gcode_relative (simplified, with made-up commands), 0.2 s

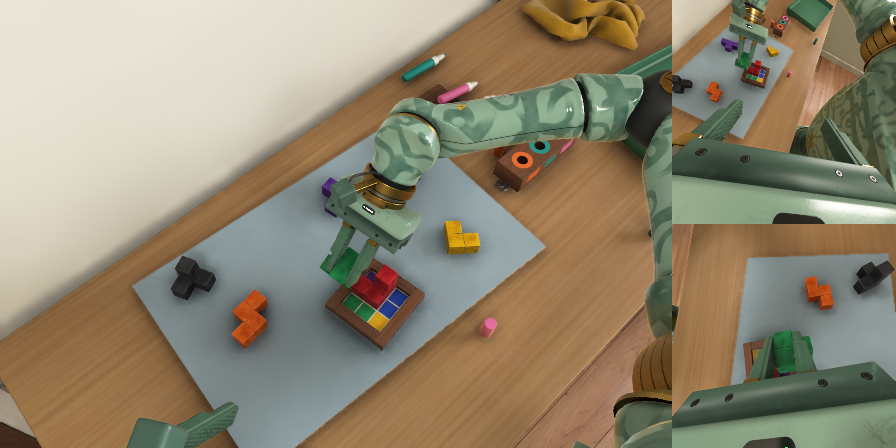R 470 -249 121, 9 61 -79, 100 -8 4, 24. L 357 20 347, -12 -73 -67, -99 7 11, 110. Base. Camera 266 57 848, 30 -42 -86, -83 -55 -2

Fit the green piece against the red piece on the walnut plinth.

T1 G91 G1 X-15.5 Y-2.2 Z-1.6 A8.2 B0.3 C-0.7 S21.5
